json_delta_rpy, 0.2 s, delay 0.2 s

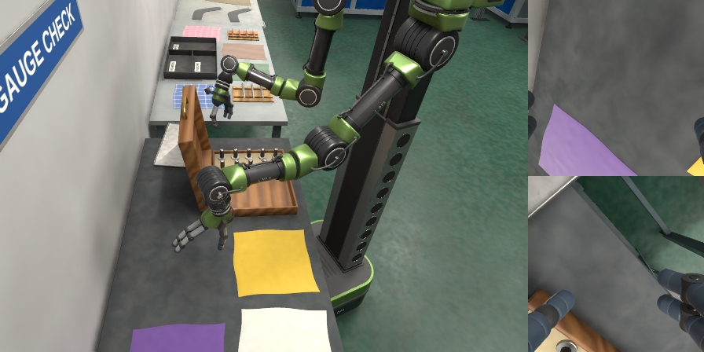R 410 -406 116, -3 1 -100, -84 -54 2, 69, tips 0 -44 146, 12 42 147, -12 42 147. L 727 221 135, 48 0 -88, -88 0 -48, 126, tips 0 75 145, 12 -74 147, -12 -74 147. Base. Camera 919 875 1015, -38 -65 -66, -89 45 7

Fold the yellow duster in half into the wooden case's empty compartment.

{"right": {"position": {"x": 15.1, "y": -34.6, "z": -5.4}, "rotation": {"roll": -0.5, "pitch": -0.1, "yaw": -6.9}, "grip": 0.70}}
